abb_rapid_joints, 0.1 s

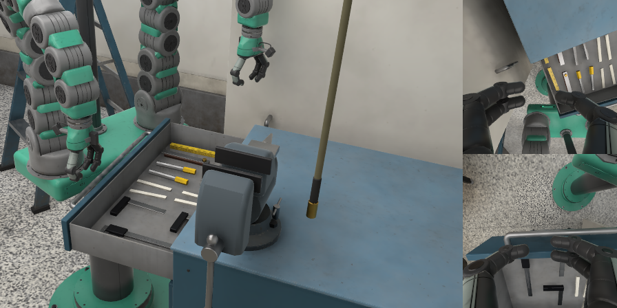R joints 15 -3 8 32 -18 21 -116, 351 -314 112, 1 -1 -100, -38 92 -1, 30, tips 0 -24 130, 12 23 131, -12 23 131. L joints -1 1 -1 21 1 31 89, 460 202 260, 0 0 -100, -3 -100 0, 42, tips 0 30 130, 12 -29 131, -12 -29 131. Camera 1395 -988 917, -54 66 -52, 75 66 6
T_ROB_R: MoveAbsJ [15.4,-3.4,7.9,32.3,-18.0,20.6,-116.3], vmax, fine, tool0;
T_ROB_R: g_MoveTo 29.6;
T_ROB_R: Set_thumb [0.0,-23.8,129.8];
T_ROB_R: Set_index [11.5,22.9,130.9];
T_ROB_R: Set_middle [-11.5,22.8,130.7];
T_ROB_L: MoveAbsJ [-0.8,0.6,-0.5,21.2,1.1,31.0,89.1], vmax, fine, tool0;
T_ROB_L: g_MoveTo 41.6;
T_ROB_L: Set_thumb [0.0,30.1,129.5];
T_ROB_L: Set_index [11.5,-28.6,131.2];
T_ROB_L: Set_middle [-11.5,-28.6,131.1];

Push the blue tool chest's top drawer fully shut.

T_ROB_R: MoveAbsJ [20.1,-4.6,8.4,34.4,-19.6,19.4,-117.7], vmax, fine, tool0;
T_ROB_R: Set_thumb [0.0,-23.7,129.8];
T_ROB_R: Set_index [11.5,23.0,130.8];
T_ROB_R: Set_middle [-11.5,22.5,130.6];
T_ROB_L: MoveAbsJ [-0.8,0.6,-0.6,21.2,1.1,31.0,89.1], vmax, fine, tool0;
T_ROB_L: g_MoveTo 42.0;
T_ROB_L: Set_thumb [0.0,30.0,129.6];
T_ROB_L: Set_index [11.5,-28.7,131.1];
T_ROB_L: Set_middle [-11.5,-28.7,131.0];
